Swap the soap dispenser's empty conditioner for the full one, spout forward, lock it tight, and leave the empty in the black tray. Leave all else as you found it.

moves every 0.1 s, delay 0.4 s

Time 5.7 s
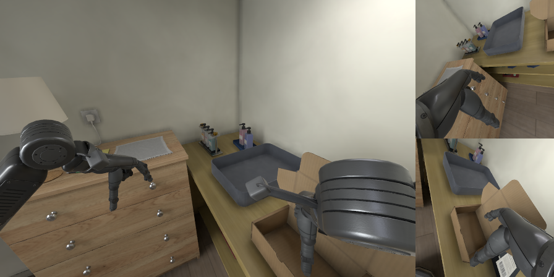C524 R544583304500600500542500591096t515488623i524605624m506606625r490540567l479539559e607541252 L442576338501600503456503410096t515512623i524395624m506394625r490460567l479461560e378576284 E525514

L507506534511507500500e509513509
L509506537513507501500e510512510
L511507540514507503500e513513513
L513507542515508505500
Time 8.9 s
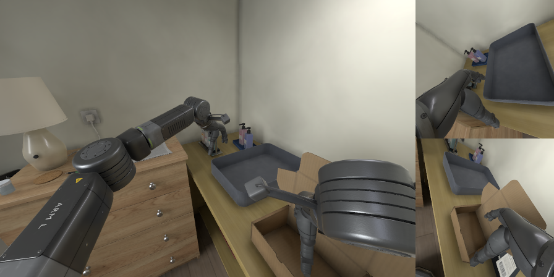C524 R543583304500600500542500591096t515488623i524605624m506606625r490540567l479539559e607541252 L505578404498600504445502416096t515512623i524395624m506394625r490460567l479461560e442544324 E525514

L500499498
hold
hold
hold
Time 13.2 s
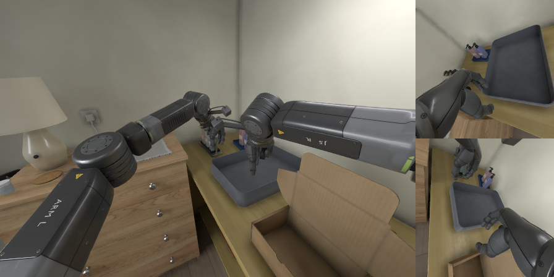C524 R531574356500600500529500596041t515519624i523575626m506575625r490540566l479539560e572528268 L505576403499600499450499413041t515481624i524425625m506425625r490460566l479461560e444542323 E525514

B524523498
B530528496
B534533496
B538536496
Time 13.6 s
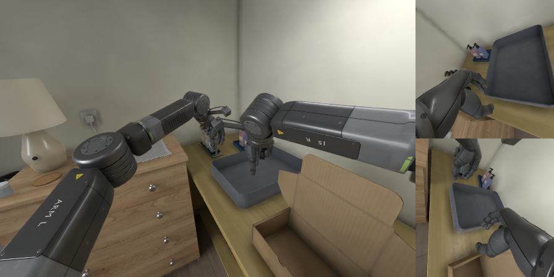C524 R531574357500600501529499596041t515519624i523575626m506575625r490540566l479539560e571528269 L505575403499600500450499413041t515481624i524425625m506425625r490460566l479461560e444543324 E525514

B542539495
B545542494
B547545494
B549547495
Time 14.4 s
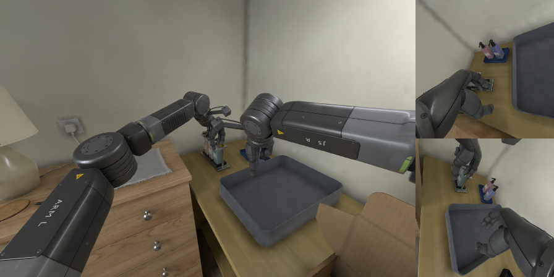C524 R531575357500600500529500596041t515519624i523575626m506575625r490540566l479539560e571528268 L505576403499600499450499413041t515481624i524425625m506425625r490460566l479461560e444542323 E525514

B548546494
B546543495
B543541495
B539538495
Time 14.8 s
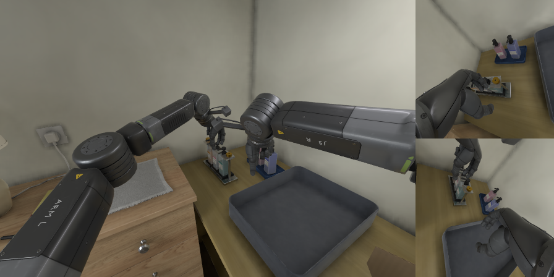C524 R532575357500600500529500596041t515519624i523575626m506575625r490540566l479539560e571528268 L505576403499600499450499413041t515481624i524425625m506425625r490460566l479461560e444542323 E525514

B535534496
B532530497
B527525497
B521520497
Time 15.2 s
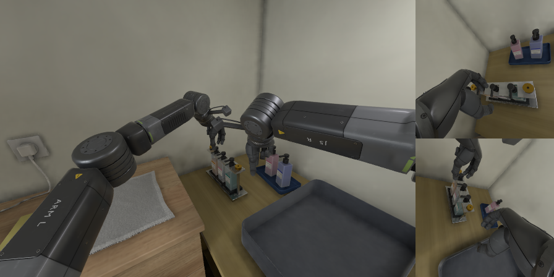C524 R532575356500600500529500596041t515519624i523575626m506575625r490540566l479539560e571528269 L505576402499600499450499413041t515481624i524425625m506425625r490460566l479461560e443542325 E525514

B516515498
B510509499
hold
hold
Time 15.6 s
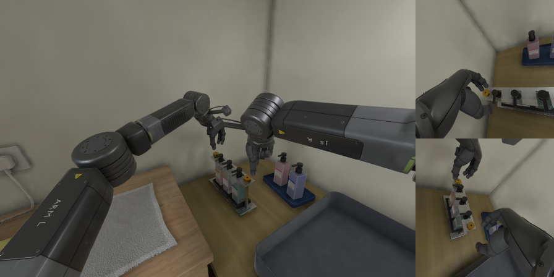C524 R532575356501600500529500596041t515519624i523575626m506575625r490540566l479539560e572528268 L505576402499600499450499413041t515481624i524425625m506425625r490460566l479461560e443542323 E525514

hold
hold
hold
hold
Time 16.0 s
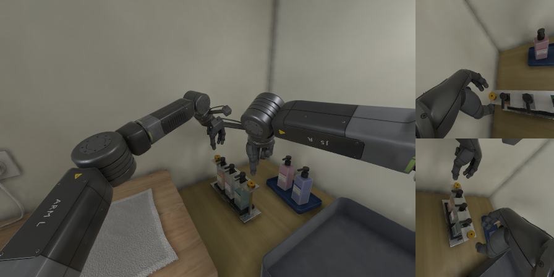C524 R532574356501600500529500596041t515519624i523575626m506575625r490540566l479539560e572527266 L505576402499600499450499413041t515481624i524425625m506425625r490460566l479461560e444542322 E525514

hold
hold
hold
hold
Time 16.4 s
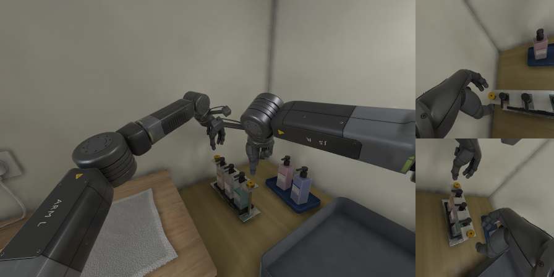C524 R532574357500600500529500596041t515519624i523575626m506575625r490540566l479539560e571528268 L505576403499600499450499413041t515481624i524425625m506425625r490460566l479461560e444542323 E525514

hold
R500508502e499511506 L500506504
R501517506e500521510 L500515510
R501528509500501501500 L500525515
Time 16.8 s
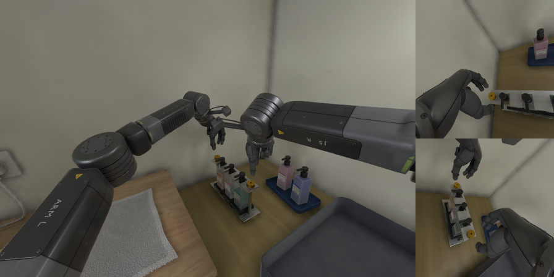C524 R532574356500600500529500596041t515519624i523575626m506575625r490540566l479539560e571528268 L505576403499600499450499413041t515481624i524425625m506425625r490460566l479461560e444542323 E525514

R501532510e500534513 L500529516501499500500
R500529505e504537511 L500527510
R501523500e505529507 L499522503
R501517498e503519504 L500517498
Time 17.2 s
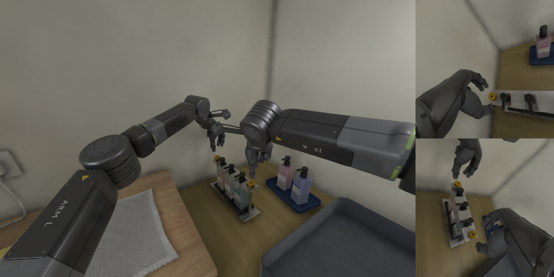C524 R532581359500600500529500596041t515519624i523575626m506575625r490540566l479539560e572534270 L505582407499600499450499413041t515481624i524425625m506425625r490460566l479461560e447546324 E525514

R500513498e501515503 L500512497
R500507498 L500507498
L500502499
R501499499
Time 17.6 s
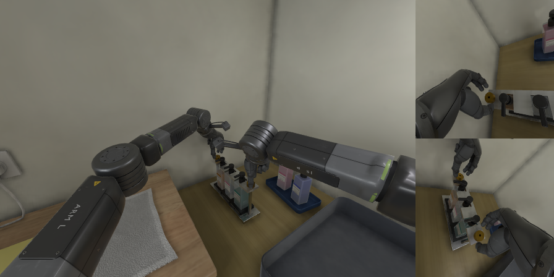C524 R532592361500600500530500595041t515519624i523575626m506575625r490540566l479539560e574546273 L505592410499600500451500413041t515481624i524425625m506425625r490460566l479461560e448551325 E525514

hold
hold
hold
hold
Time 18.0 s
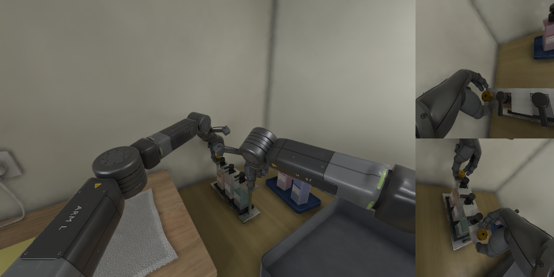C524 R532595361500600500530500595041t515519624i523575626m506575625r490540566l479539560e574548274 L505595410499600500451500413041t515481624i524425625m506425625r490460566l479461560e448552325 E525514

hold
R501497497
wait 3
R500499499500501500500t500503500i500496500m500497500 L500498497500500499500t500497500i500502500m500503500
R500500499t500506500i500494500m500495500 Lt500494500i500505500m500505500
Ri500494500 L499498497
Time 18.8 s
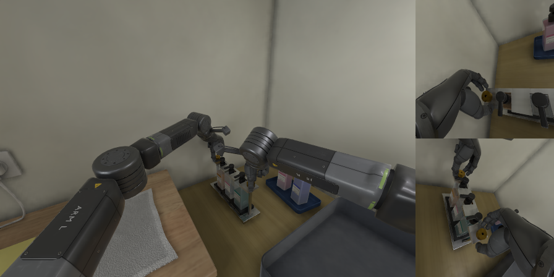C524 R532594360500600500530500595041t515519624i523575626m506575625r490540566l479539560e574548274 L505595410499600500451500413041t515481624i524425625m506425625r490460566l479461560e448552325 E525514

R500499499500500499500t500505500i500494500m500495500 Lt500495500i500504500m500505500
Rt500504500i500494500m500495500 Lt500496500i500504500m500505500
Rt500504500i500494500m500495500 Lt500496500i500504500m500505500
Rt500501500i500494500m500495500 Lt500496500i500504500m500505500
Rt500499500i500499500m500495500 Lt500495500i500505500m501500500
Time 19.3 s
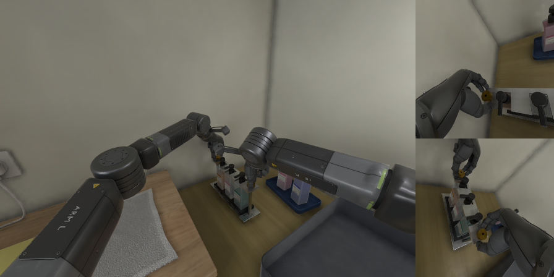C524 R532594361500600500531500595031t515524624i523569626m506570625r490540566l479539560e574548274 L504595410500600500451500413031t515476624i524430625m506430625r490460566l479461560e446552325 E525514

Ri500499499m500495500 Lt500499500i500501500m500501500
Rt500503500i500496499m500499500 Lt501486496i499506498m500508497r500500499l500500499
Rt501517496i499489497m500494497r500500499l500500499 Lt503473490i498513496m499515494r500500497l501500497
Rt503529490i498483495m500488494r500500497l500500497 Lt503473490i498513496
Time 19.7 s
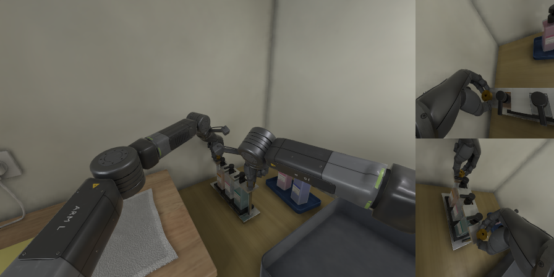C524 R532594361501600500531500595024t515526625i524564626m506565625r490540566l479539560e573548274 L504594410500600500451500413024t515472625i524433625m506434626r490460566l479461560e446552325 E525514

Rt503531488i497482494m500486493l501500497 Lt503473490i498514496m500515494r500500497
Ri497482494m499486494r500500497 Lr500500497l501500498
Rt503528490m499487494r500500497l501501497 L501497498l500500498
Lr500500497l500500498
Rr500500497 Lm499514494r500500497l500500498
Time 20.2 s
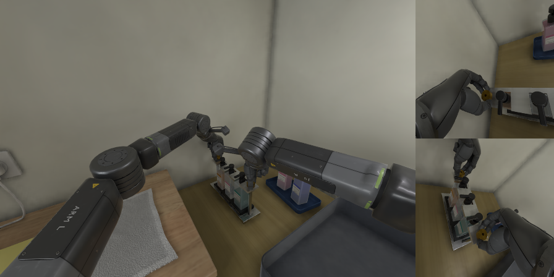C524 R532594361501600500531500595020t515528624i525563626m506562625r490540564l479539558e574548274 L504595410500600500451500413020t515470624i524435625m505435625r490460563l479461557e446552325 E525514

Rt505528490r500500497l500500498
Lt503471488i498514495r500499498l500499498
Lt503473489l500499498
R500498498r499501498l500501498 L501496497r499499498
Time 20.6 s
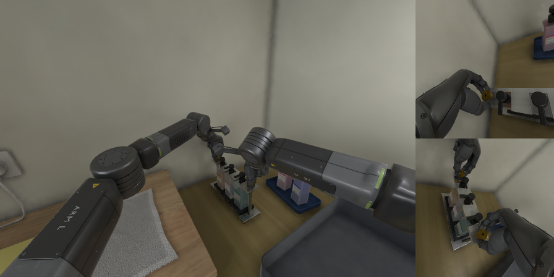C524 R532594361501600500531500595019t514528624i525562626m506562625r491540561l479540555e574548274 L504594410500600500451500413020t515470624i524435625m506435625r491460560l479461555e446552325 E525514

R500495498 L501494498t504470487i498515495m500516493r499499499l500499499
R500493498 L501492498t505466485i498517494m500518492r499499499l500499499
R500492498t505530488i495481493m499487494r500502499l500501499 L501490497t505463482i497519493m500519491
R500491498t506534486i495480492m499485493 L501489497r500498499l500499499
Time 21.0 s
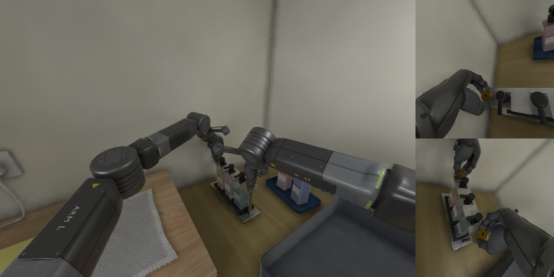C524 R532594361501600500531500595019t515528624i525562626m506562625r491540558l479540553e574548274 L504594409500600500451500413020t515470624i524435625m506435625r491459558l479460552e446552325 E525514

Rt506537483i495478490m499484492
Rt506539482i496477490m500483492
hold
Ri499476490
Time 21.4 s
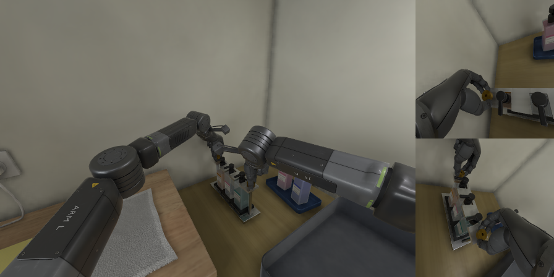C524 R531594360501600500531500595020t515527624i524562626m506562625r490542556l478541551e573547273 L504594409500600499451499413019t515470624i524436625m507436625r490458556l478459551e446551324 E525514

R504491496501499500500 L501489494501499500500
R510490496501496500500 L503488491501496500500
R517492496500493501500m499487493 L507488487500493499500
R523496496500491501500t505535483i492483493m499485492 L509492485500491499500
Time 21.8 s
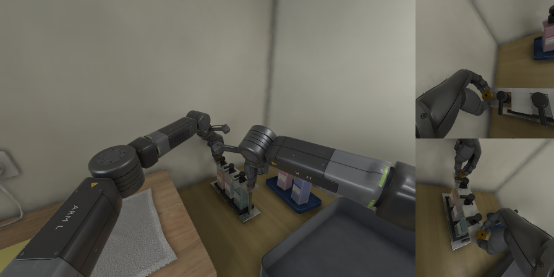C524 R531593359501600500530500595019t516528625i521563626m506560625r490542556l478542551e574546272 L504594409500600499451499413019t515469624i524435625m507435626r490457556l478458551e446551323 E525514

R527498497500490500500m499494498 L511494483500491500500
R529501496499490499500t505526487m499495498 L513495481500491500500
R527503495499490500500t503521489i499482492m499493498r500501500 L514497480499490500500
R524500496500491501500t500490506i505502501m501508506r500498510l501497509 L513497479499490500500
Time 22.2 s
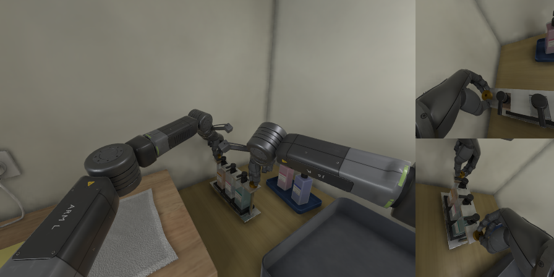C524 R536591359500600501524499597000t513537622i529557625m506547618r490542556l478542551e578546271 L506592407500600500457500409019t514468624i524435626m507434626r490457556l478458551e445550324 E525514

R515498496500494500500t500493505i505499501m501505505 L510496484
Rt499496504i503498500m501503504 L506496490
Rt499501501i501496500m501498501
R500498498t501512496i499495498m500495498r500500499l500501499 L500498498500500500500t511467484m498524489
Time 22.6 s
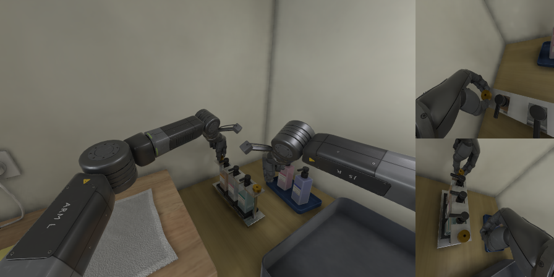C524 R548591359500600501508499600000t516546620i521554625m506549621r490542558l479541552e589548266 L509591401501600501473501404019t509467623i524434626m507431627r490457556l478458551e443546323 E525514

Rt503527487i497488494m499488493r500500497l500500498
Rt505537479i495482491m498483490l501500497
Rr500500497l501500497 Lt504490494i499509496m498520490
Rt505533480i495484492m496485491r500500497 Lt504490495
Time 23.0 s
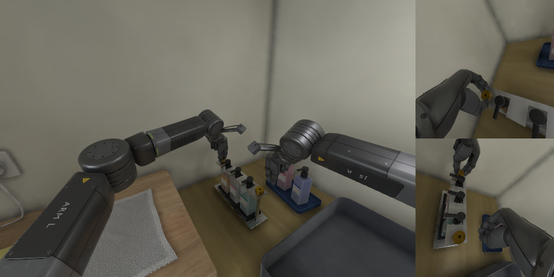C524 R549591359501600500506500600000t515542624i524552625m507552625r490540566l479539560e590549266 L510592400500600500474500403019t509466623i524434626m508431627r490457556l478458551e443546323 E525514

Rt505529481i496484492m498487491r500500497l500500497 Lt504486493i498512496m498515493
Rt503521487i497488494m498491494r500500497l500500498 Lt503486493i498511496r500500499
Rt501512493i499492497m498495497r500500497l500500498 Lt499514507i501495503m499500502r500503510l501503509
Rt501504497i501496499m500499500r500501497l500501498 Lt499512507i502497503m498502502
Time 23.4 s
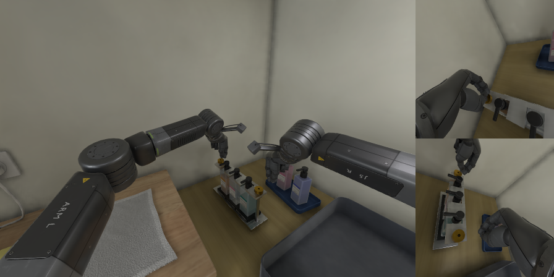C524 R549591359501600500506500600000t515548622i524551625m506550624r490540562l479539556e590549267 L510590400501600501474501403000t515448616i523444622m508443623r490457556l478458551e443546324 E525514

Rt500491503i500502502m502506504l500501498 Li501498503m498503502
Ri500502501 Li501501501m499501501r500500502l500500502
R500494498t498490503i501503501m500507503 L500493498t500511501i500494500m500490500r500500501l500500501
R500486498t498480503i502513502m501516503r500500503l501499503 L500483498500501500500t500516500i500488499m500482499
